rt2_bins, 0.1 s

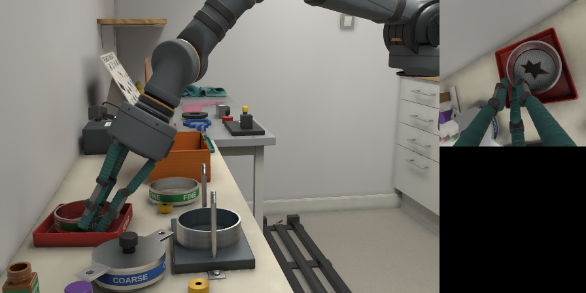R 782 9 31, 51 16 -85, 30 -95 -1, 19. Camera 663 745 325, -12 -97 -23, -99 12 -1

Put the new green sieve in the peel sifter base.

0 128 128 128 128 128 128 218
